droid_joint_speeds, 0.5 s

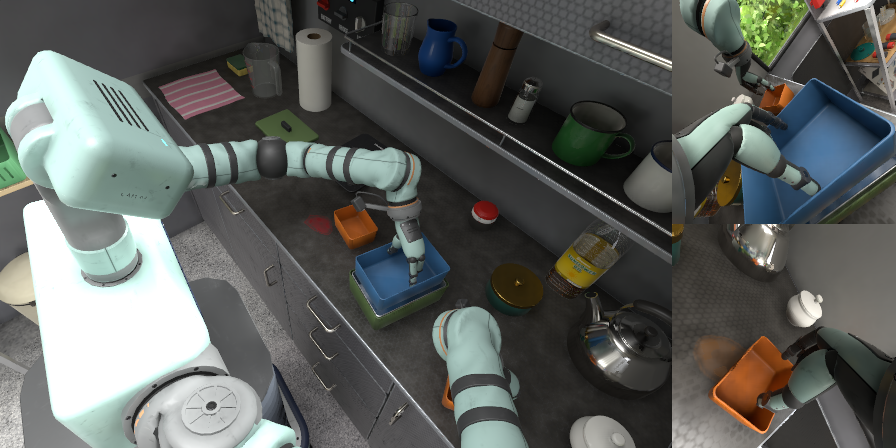R joints 82 84 -81 119 -151 104 -99, 475 -353 76, -5 7 -100, 56 -82 -9, 36, tips 13 6 105, 13 73 105, 5 37 63. L joints 79 19 -46 77 112 -91 -5, 491 -99 118, -1 -2 -100, 10 99 -2, 54, tips 16 8 104, 18 -80 107, 5 -37 63. Torso joints 229. Camera 142 -368 768, 35 52 -78, 85 -53 2

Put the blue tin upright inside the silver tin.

[0.00, 0.00, 0.00, 0.00, 0.00, 0.00, 0.00, 0.55, 0.000, 0.000, 0.000, 0.000, 0.000, 0.000, 0.000, 0.000, 0.000, -0.18, -0.06, -0.04, -0.06, -0.16, 0.13, -0.19, 0.01, 0.000, 0.000, 0.000, 0.000, 0.000, 0.000, 0.000, 0.000, 0.000, 0.000]
